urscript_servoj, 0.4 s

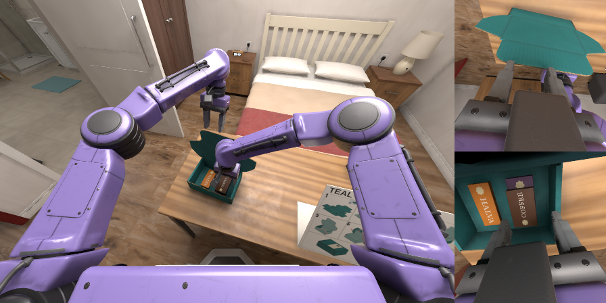R joints 112 7 50 99 -58 -59 115, 449 2 107, 7 1 -100, -32 -95 -3, 66. L joints 103 4 82 47 -18 -138 74, 569 53 309, -24 10 -97, -38 -93 0, 50. Torso joints 788. Base. Head 0 52. Camera 126 1 717, 62 0 -79, 0 -100 0
servoj([1.9505, 0.1147, 0.8688, 1.7226, -1.0134, -1.0368, 2.0038]) # right
rq_move(75) # right
servoj([1.7916, 0.0682, 1.4335, 0.8229, -0.3202, -2.4010, 1.2868]) # left
rq_move(118) # left
set_torso([0.788])
set_base([0.000, 0.000, 0.0000])
set_head([-0.0009, 0.9071])

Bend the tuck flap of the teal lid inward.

servoj([2.2127, 0.5656, 0.7152, 2.2984, -1.5322, -0.8835, 1.8648]) # right
servoj([1.7658, 0.0969, 1.4383, 0.8781, -0.3723, -2.3520, 1.2759]) # left
set_base([0.000, 0.000, 0.0001])
set_head([0.0006, 0.9070])
